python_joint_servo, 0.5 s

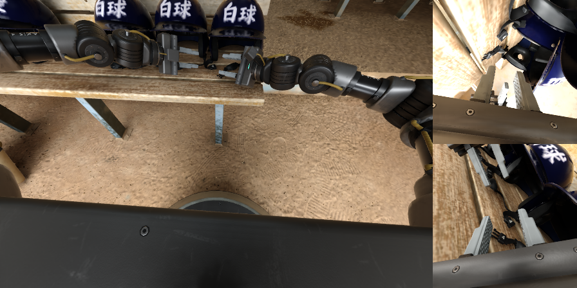R joints 80 33 -86 104 -12 -15 -145, 636 9 73, 52 82 -24, 65 -20 74, 42. L joints 102 45 -112 102 -8 3 -148, 653 118 77, 49 -77 -40, 57 -6 82, 30. Torso joints 144. Head 4 59. Camera 118 4 394, 51 3 -86, 7 -100 0
right.servo_j([1.394, 0.581, -1.508, 1.817, -0.212, -0.259, -2.527])
right.gripper.move(0.042)
left.servo_j([1.779, 0.778, -1.953, 1.787, -0.147, 0.048, -2.592])
left.gripper.move(0.030)
torso.move(0.144)
head.move(0.067, 1.029)

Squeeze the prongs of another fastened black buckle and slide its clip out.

right.servo_j([1.395, 0.368, -1.474, 1.762, -0.303, -0.543, -2.134])
left.servo_j([1.825, 1.002, -1.990, 1.722, -0.178, 0.321, -2.698])
